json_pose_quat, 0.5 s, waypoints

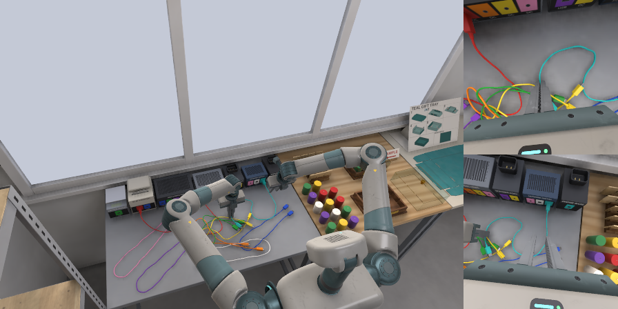R 641 -118 151, 36 0 -93, -1 -100 0, 25. L 639 109 17, 0 -1 -100, 1 -100 1, 2. Base. Camera -186 419 1348, 67 -24 -71, -31 -95 3
{"right": {"position": [0.641, -0.118, 0.151], "rotation": [0.000, -0.983, 0.006, -0.183], "gripper": 0.025}, "left": {"position": [0.639, 0.109, 0.017], "rotation": [0.003, 1.000, 0.007, 0.000], "gripper": 0.002}, "base": [0.000, 0.000, 0.000]}

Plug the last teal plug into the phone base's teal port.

{"left": {"position": [0.645, 0.110, 0.045], "rotation": [0.003, 1.000, 0.012, 0.000], "gripper": 0.000}}
